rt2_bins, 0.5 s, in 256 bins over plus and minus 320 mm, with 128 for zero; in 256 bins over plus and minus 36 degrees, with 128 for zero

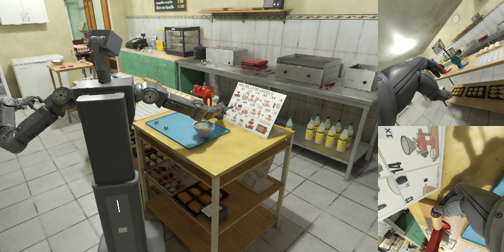R 497 -715 61, 98 -17 1, 1 1 -100, 0, tips 17 38 104, 14 44 106, 5 37 56, -9 35 50, -18 34 45. L 377 471 256, 56 -35 -75, -73 22 -65, 45, tips 12 -10 105, 20 -68 105, 5 -68 105, -9 -34 56, -18 -32 50. Base. Camera -1202 -231 765, 90 -13 -42, -15 -99 -3

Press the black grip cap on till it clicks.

0 126 125 129 128 128 128 253 128 129 128 128 127 128 128 128 127 128 128 127 128 128 127 128 128 128 128 128 128 113 128 128 128 128 128 128 128 128 128 128 128 128 128 128 128 128 128 128
